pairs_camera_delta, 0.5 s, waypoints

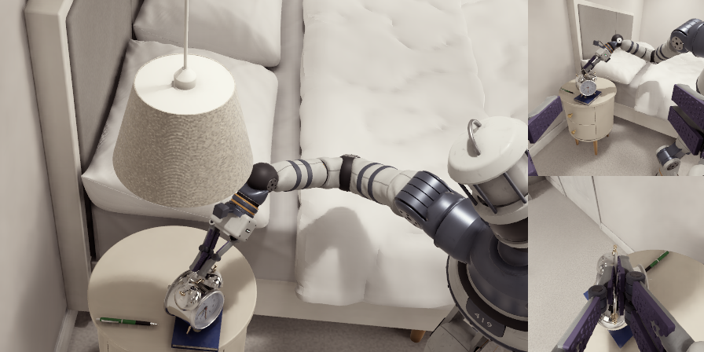R -133 196 1669, -56 83 -3, -74 -48 48, 4. L 220 395 1279, -39 -56 73, 92 -24 30, 120. Camera 1490, 8 -72 -69

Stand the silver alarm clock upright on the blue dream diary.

R: position x=+4 y=+3 z=-1 rotation rx=-0.1 ry=+0.0 rz=+0.0 grip=-3 | L: position x=+0 y=+0 z=+0
